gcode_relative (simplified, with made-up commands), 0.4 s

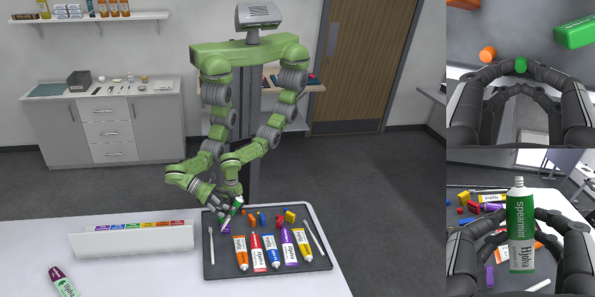R 484 -317 184, 68 63 -36, 73 -62 29, 31, tips 19 -24 146, 18 24 146, -18 26 147, -18 -26 146. L 332 -246 21, 1 3 -100, -18 -98 -3, 12, tips 19 14 146, 18 -14 146, -18 -4 143, -18 7 143. Base. Camera 1247 -691 1005, -77 34 -55, 41 91 -1

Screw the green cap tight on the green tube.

T1 G91 G1 X0.0 Y0.0 Z0.0 A0.0 B0.0 C0.0 S16.1
T2 G91 G1 X0.8 Y0.2 Z26.3 A-0.3 B-0.2 C4.5 S0.6
T2 M100 (thumb) 0.0 -1.6 -0.4
T2 M100 (index) 0.0 1.6 -1.3
